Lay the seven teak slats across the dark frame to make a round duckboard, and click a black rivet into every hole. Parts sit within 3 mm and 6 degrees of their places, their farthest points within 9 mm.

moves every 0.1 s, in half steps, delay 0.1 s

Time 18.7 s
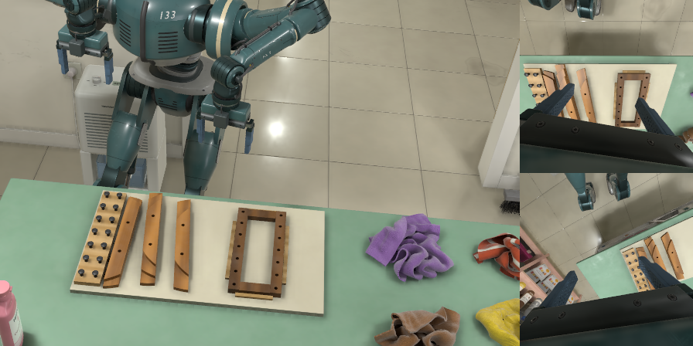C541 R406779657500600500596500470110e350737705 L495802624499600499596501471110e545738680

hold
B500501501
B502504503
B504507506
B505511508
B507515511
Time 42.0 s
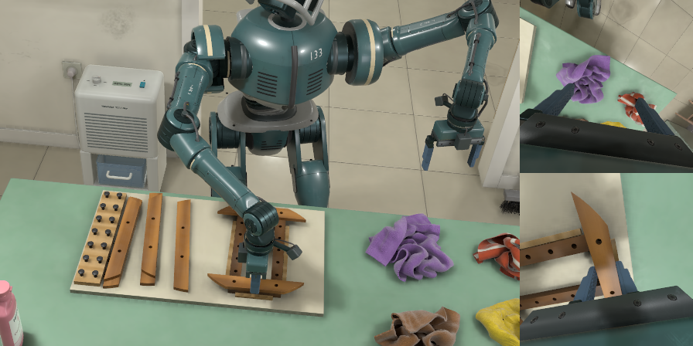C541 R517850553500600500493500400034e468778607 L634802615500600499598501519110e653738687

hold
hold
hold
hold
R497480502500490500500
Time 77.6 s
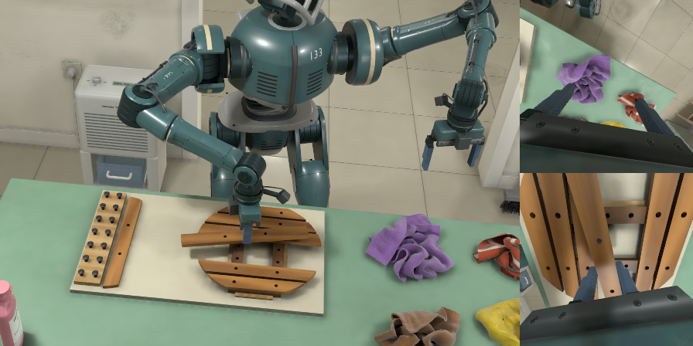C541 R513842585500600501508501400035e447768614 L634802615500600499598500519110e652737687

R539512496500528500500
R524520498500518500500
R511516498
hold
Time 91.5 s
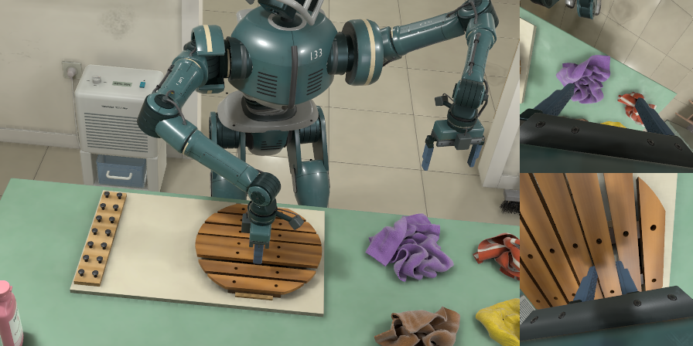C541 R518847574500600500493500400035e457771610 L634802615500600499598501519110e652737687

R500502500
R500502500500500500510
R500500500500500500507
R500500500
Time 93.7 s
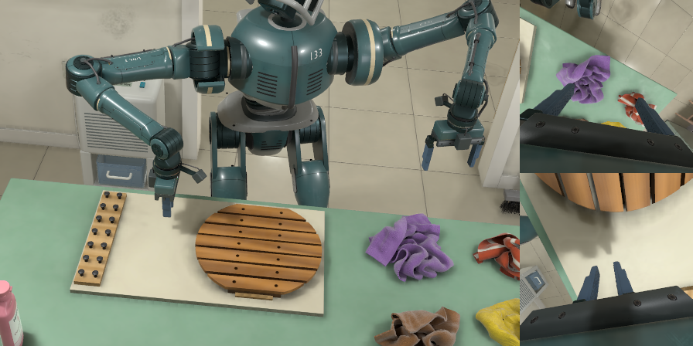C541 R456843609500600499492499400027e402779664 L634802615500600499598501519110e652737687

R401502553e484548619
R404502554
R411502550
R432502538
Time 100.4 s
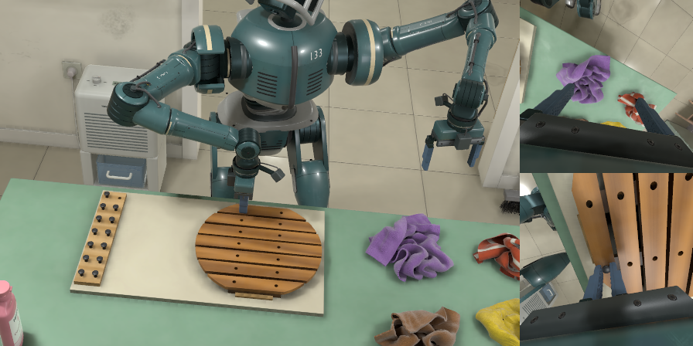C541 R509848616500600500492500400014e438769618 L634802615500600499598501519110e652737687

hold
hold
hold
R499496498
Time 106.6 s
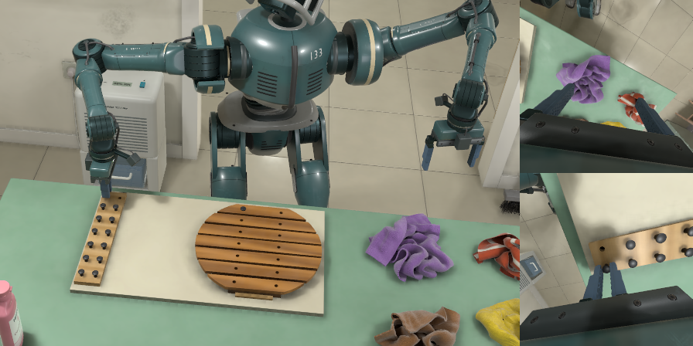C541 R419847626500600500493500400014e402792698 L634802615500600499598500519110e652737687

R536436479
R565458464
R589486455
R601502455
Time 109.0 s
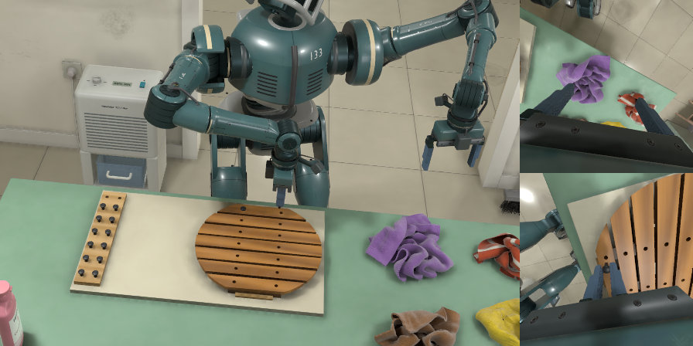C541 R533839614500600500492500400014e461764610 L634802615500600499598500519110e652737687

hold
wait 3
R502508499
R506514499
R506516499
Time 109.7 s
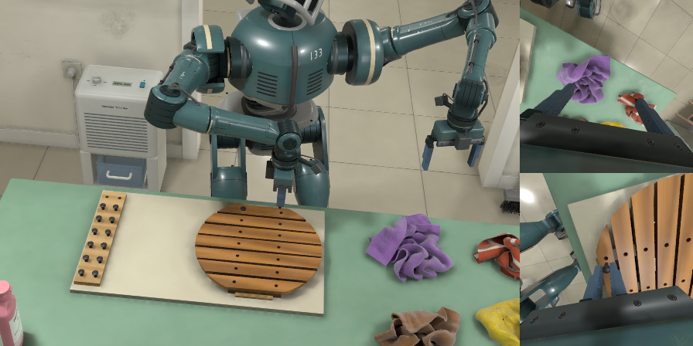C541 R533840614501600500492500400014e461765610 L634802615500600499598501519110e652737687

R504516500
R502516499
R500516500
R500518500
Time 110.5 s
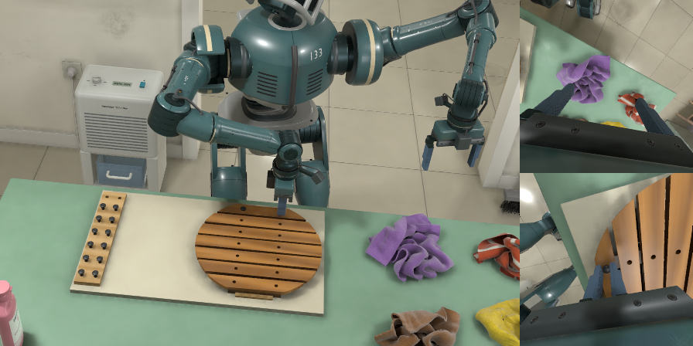C541 R534847614501600500492500400014e463769609 L634802615500600499598501519110e652737687

R500502500501500502500
hold
hold
R500500500500500500513
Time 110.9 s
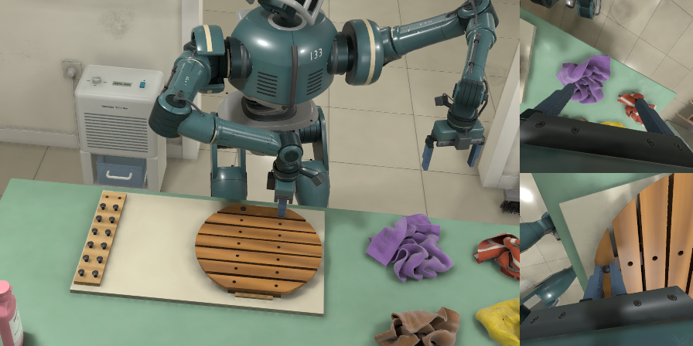C541 R534848614500600500492500400014e463769609 L634802615500600499598501519110e652737687

hold
hold
hold
hold
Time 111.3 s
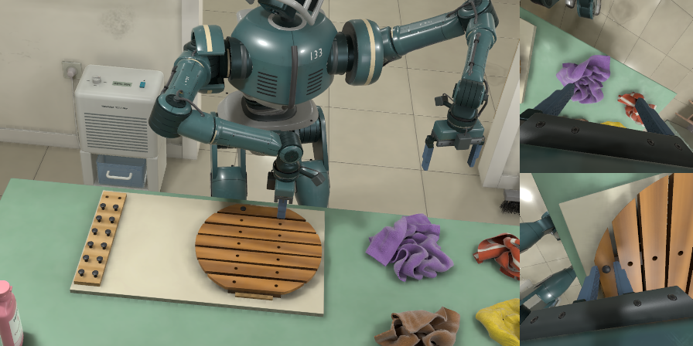C541 R534848614500600500492500400027e463769609 L634802615500600499598501519110e652737687

R499494498
R499488494
R497490483
R498496476
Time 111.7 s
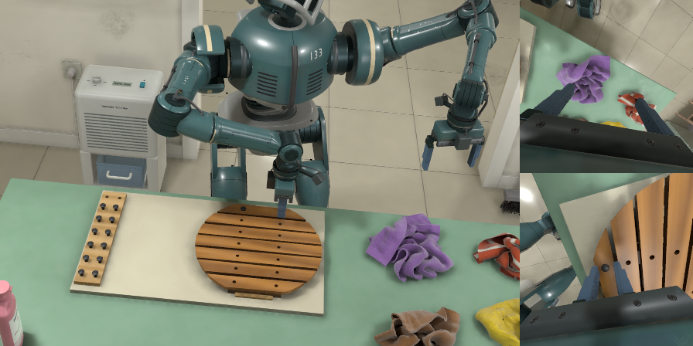C541 R534846613500600500492500400027e463769609 L634802615500600499598501519110e652737687

R500502479
R501510490
R501520497
R497524499
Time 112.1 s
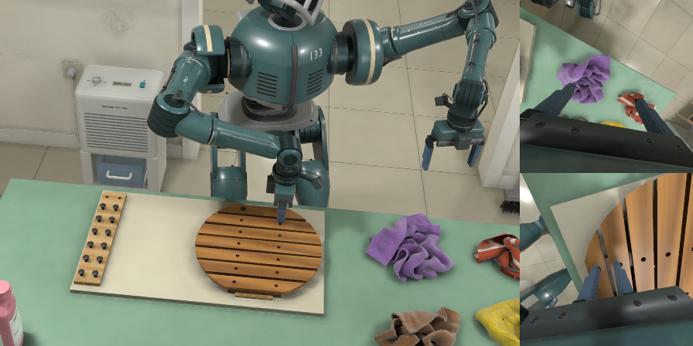C541 R533847610500600500492500400027e463769609 L634802615500600499598501519110e652737687

R497532499
R497536499500500500500
R497538499
hold
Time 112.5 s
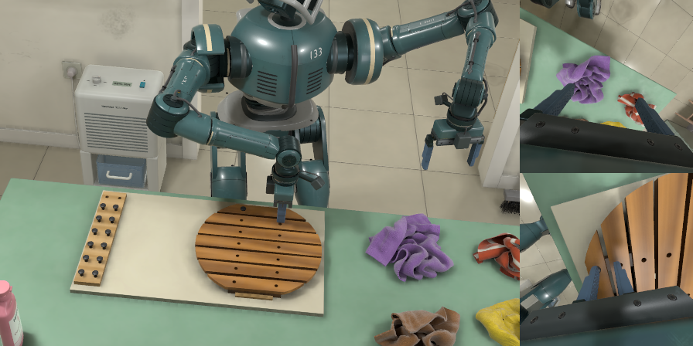C541 R533847610501600501493501400027e462770609 L634802615500600499598500519110e652737687

hold
R496506500e503494501
R486480499e490476506
R451470496
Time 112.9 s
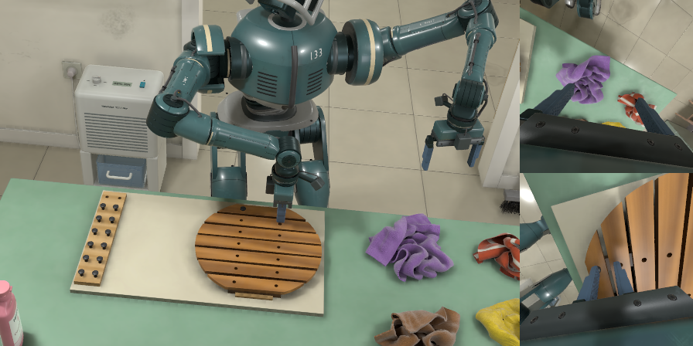C541 R532846610500600502492502400027e461768609 L634802614500600499598501519110e652738687

R417474493
R398490492
R395498494
R394502497
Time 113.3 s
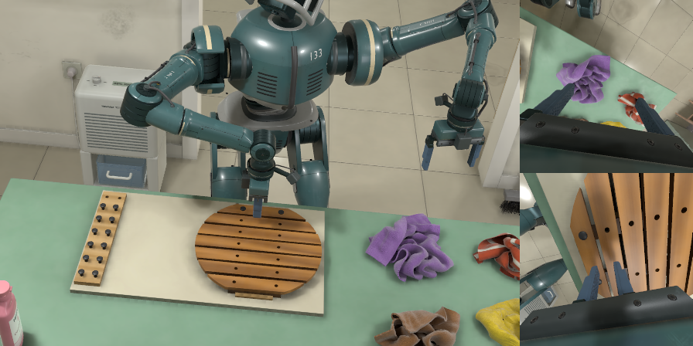C541 R512843609501600500492500400027e441767617 L634802615500600499598501519110e652738687

R393502495
R394502497e412506568
R395502499
R394500502
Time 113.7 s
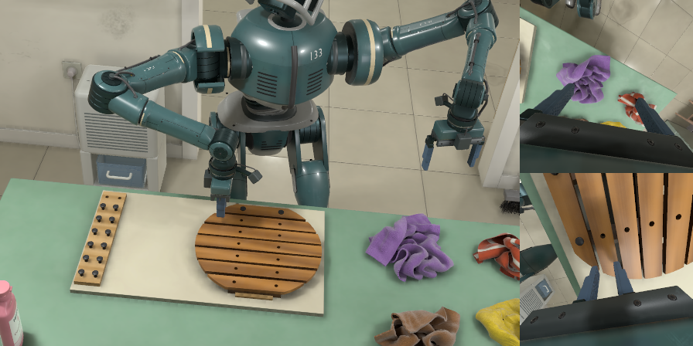C541 R489843608501600500492500400027e421769632 L634802615500600499598501519110e652737687

R393502503
R393502503
R394502504
R395500506
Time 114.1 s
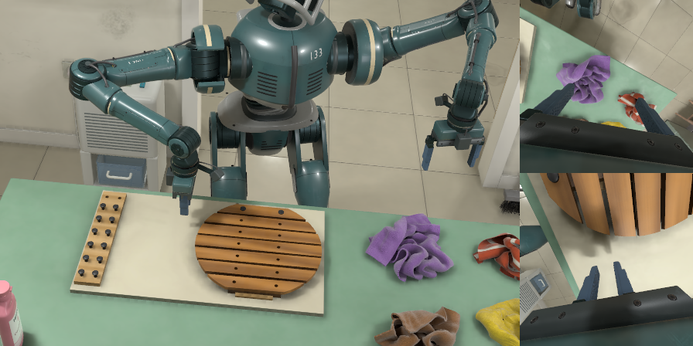C541 R466843609501600500493500400027e406775652 L634802615500600499598501519110e652737687

R393500507
R395502511
R396502512
R399502513e490532578
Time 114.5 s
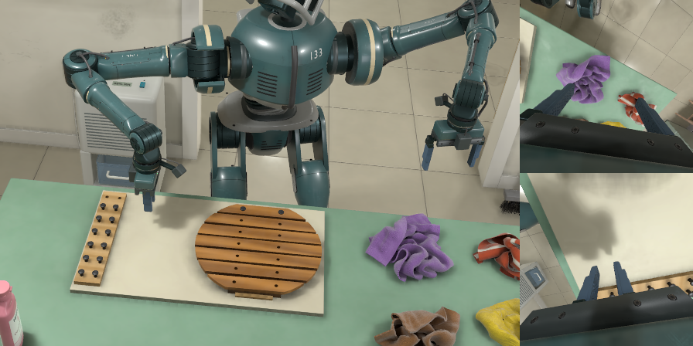C541 R443844611501600500492500400027e400782672 L634802615500600499598501519110e652737687

R405502512e494532566
R429502509
R454500508
R479500503
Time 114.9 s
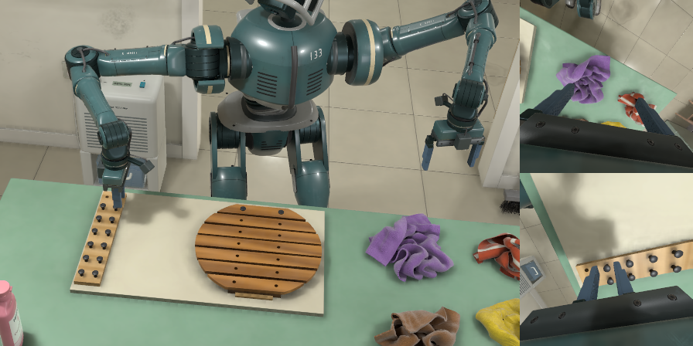C541 R428844614501600500493500400027e400787683 L634802615500600499598501519110e652737687

hold
R500500500
hold
R500500500
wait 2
R500510500
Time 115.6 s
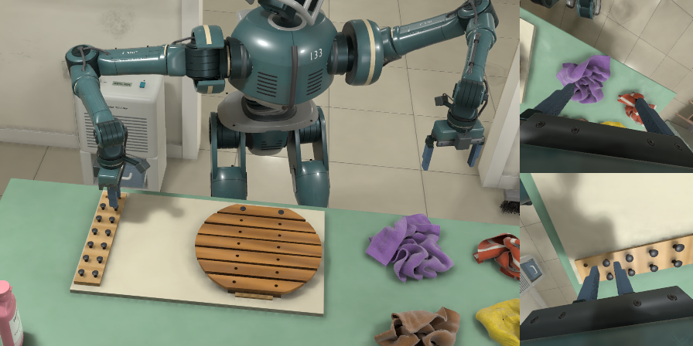C541 R427844614500600500492500400027e400787684 L634802615500600499598501519110e652737687

R500520500
R500524500
R502522499
R502516499
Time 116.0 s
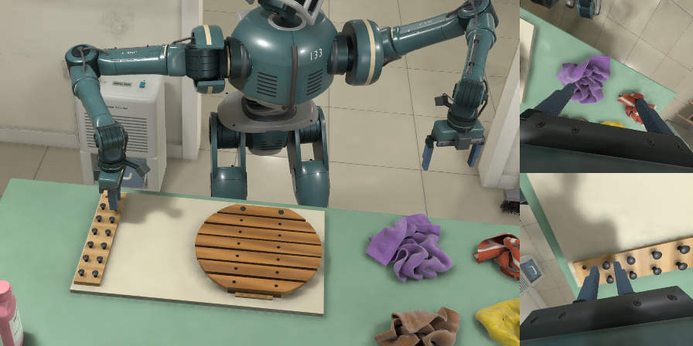C541 R427848614500600500492500400027e400786683 L634802615500600499598500519110e652737687

R500508500
hold
hold
R500500500500500500480
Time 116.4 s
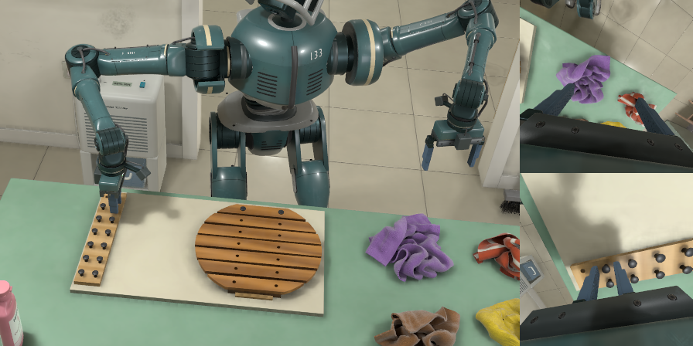C541 R427849614500600500492500400027e400786683 L634802615500600499598501519110e652737687

hold
hold
hold
hold
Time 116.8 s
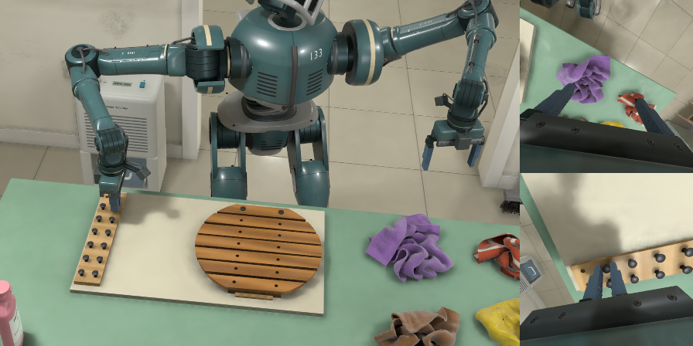C541 R427849614500600500492500400014e400786683 L634802615500600499598501519110e652737687

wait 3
R500484500
R503464501
R520446498
R543440494
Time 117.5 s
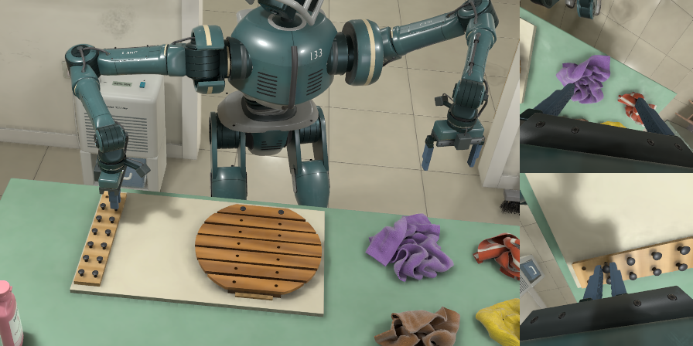C541 R427844614500600500492500400014e400786683 L634802615500600499598501519110e652737687

R574460487
R598486485
R609502485
R610504486
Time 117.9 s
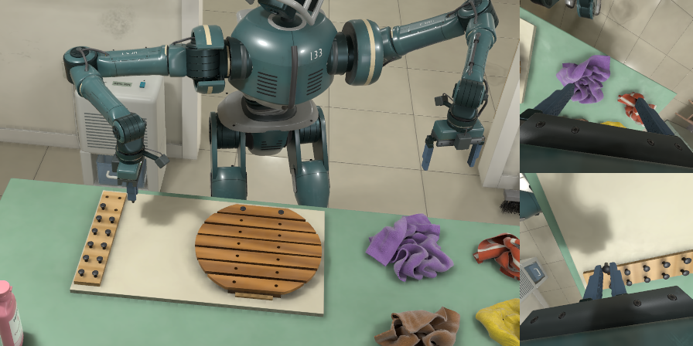C541 R444837611500600500493500400014e401781669 L634802615500600499598500519110e652737687

R611504488e528464409
R610502489e538458403
R610502489
R610504489
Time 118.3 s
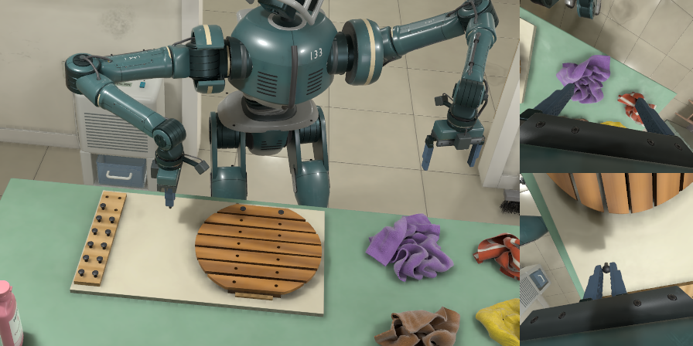C541 R468838608500600500493500400014e409772648 L634802615500600499598500519110e652737687

R611504491
R609502492
R608502495e584474418
R601502494
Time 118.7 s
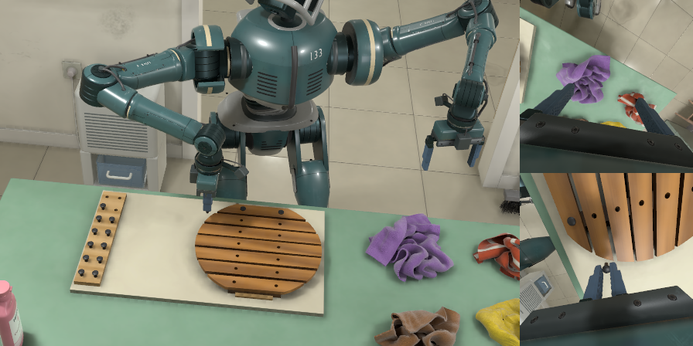C541 R492839607500600501492501400014e426767628 L634802615500600499598500519110e652737687

R577502497
R550502498
R522500499
hold
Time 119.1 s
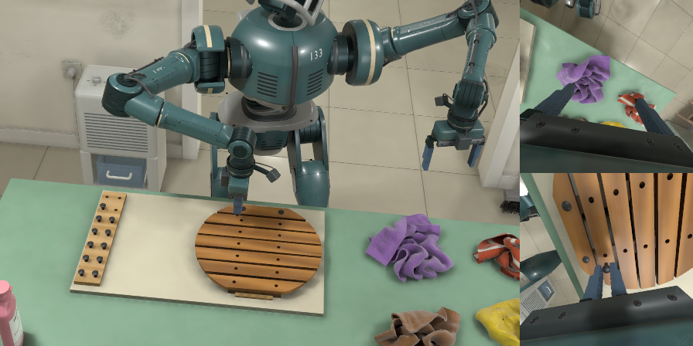C541 R507839606500600500492500400014e436765620 L634802615500600499598500519110e652737687

R500500500
hold
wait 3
R502506499
R506512499
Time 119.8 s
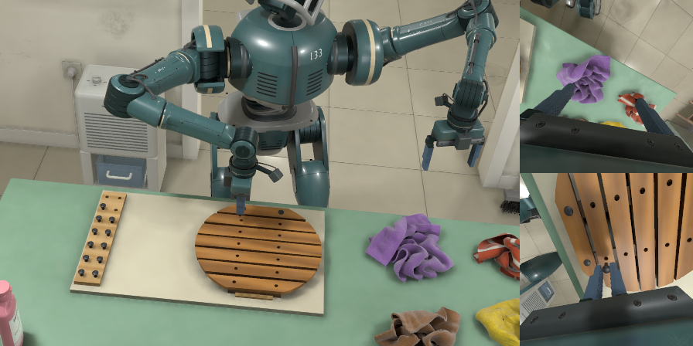C541 R507839606500600500492500400014e436765620 L634802615500600499598501519110e652737687

R506516499
R503516498498498501500
R502516499
R500516500
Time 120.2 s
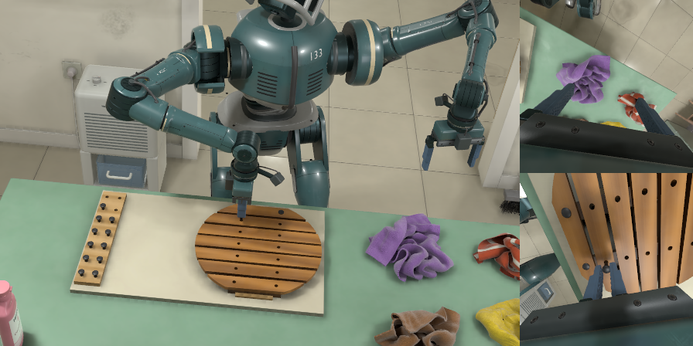C541 R508843606500600500493500400014e438767619 L634802615500600499598501519110e652737687

R500518500
R500520500
R501518502
R500514500
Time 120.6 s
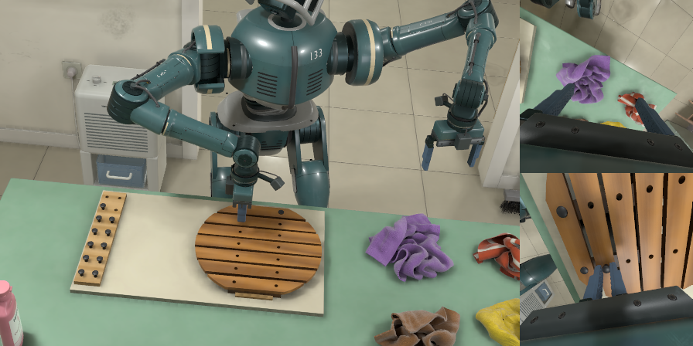C541 R508847606500600500493500400014e438769618 L634802615500600499598501519110e652737687

R500508500
hold
hold
R500500500500500500513
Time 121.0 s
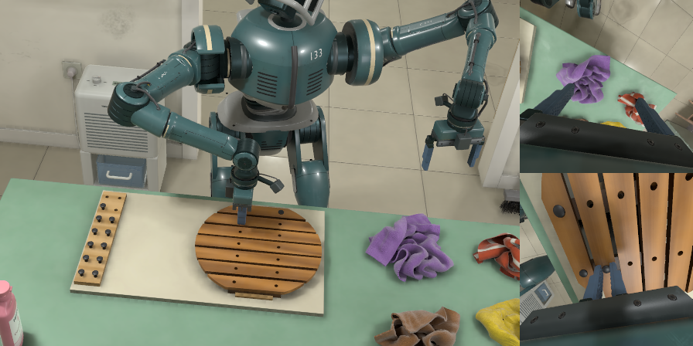C541 R508848606500600500493500400014e438769618 L634802615500600499598501519110e652737687

hold
hold
hold
hold
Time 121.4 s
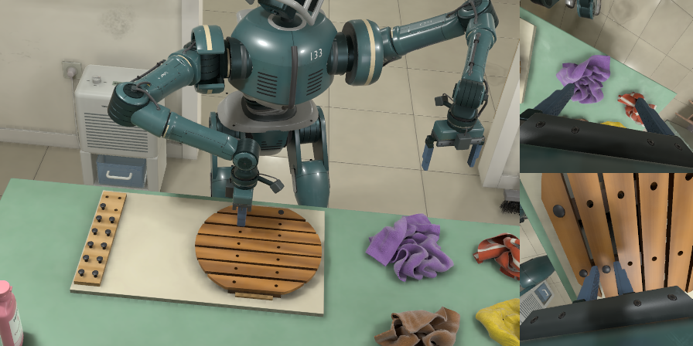C541 R508848606500600500493500400027e438769618 L634802615500600499598501519110e652737687

R499494498
R499488494
R500488484
R499494475
R500504479
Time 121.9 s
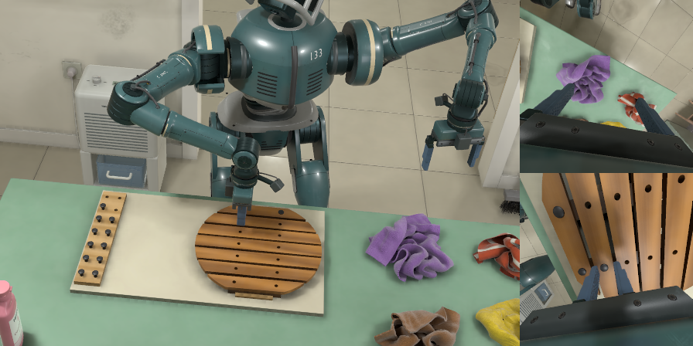C541 R508846603500600500493500400027e438769618 L634802615500600499598501519110e652737687

R499512491
R498520497
R496526500
R496532500
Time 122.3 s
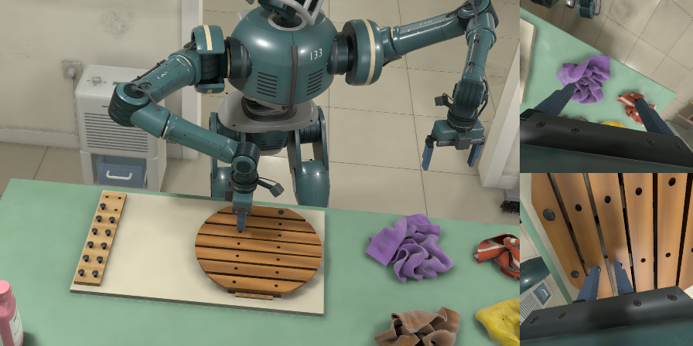C541 R508847601500600500493500400028e439770618 L634802615500600499598501519110e652737687

R494540501
hold
R494540501
hold
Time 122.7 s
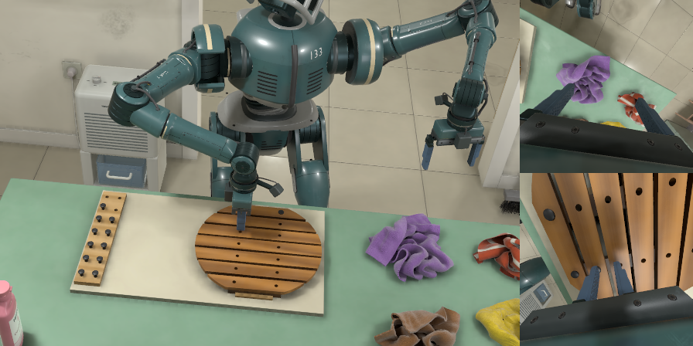C541 R508847601501600500494500400027e438770618 L634802615500600499598501519110e652737687

hold
R491508501e495494503
R483478503e484480512
R446470506e449484535
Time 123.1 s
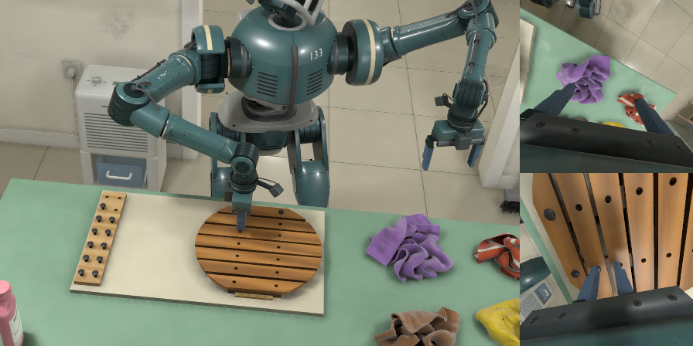C541 R506846601500600501493501400027e437768619 L634802614500600499598501519110e652738687

R412474512e419494559
R391492515e404510577
R389500516e409516586
R387502517e419520591
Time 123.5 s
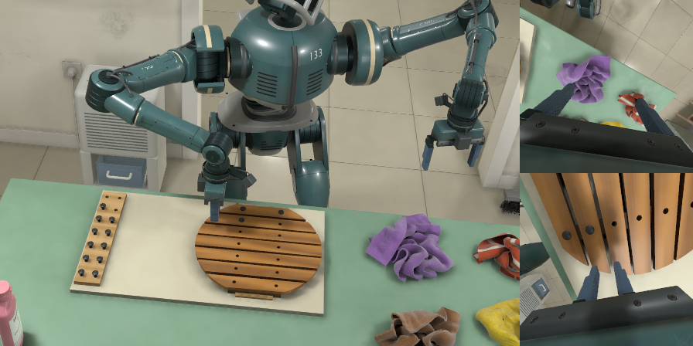C541 R485843605500600500493500400027e419770634 L634802615500600499598501519110e652737687

R387500517
R388502515
R388504515
R388502515
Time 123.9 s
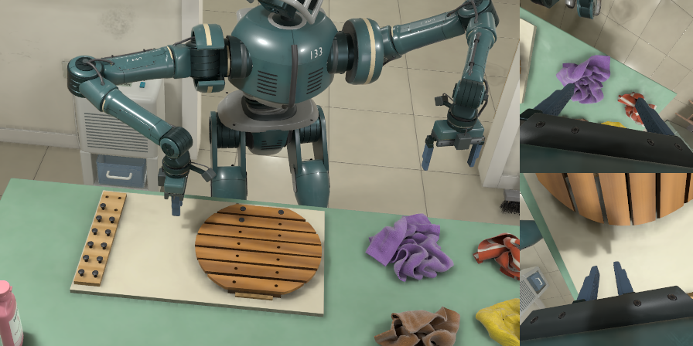C541 R461843608500600499493499400027e405776656 L634802615500600499598501519110e653737687

R387500517e471540601
R388500515e482540592
R388502515e490540582
R391502515e496532572
